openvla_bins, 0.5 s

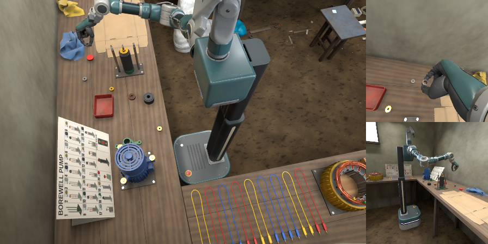R -487 -399 1268, -6 72 70, -99 -11 3, 5, tips 15 33 124, 16 60 125, 7 45 63, -10 43 56, -22 42 50. Base. Camera 2036, 3 -43 -90

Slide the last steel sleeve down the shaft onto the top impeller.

178 96 128 129 116 103 0 128 128 128 128 128 128 128 128 128 128 128 128 128 128 128 128 128 128
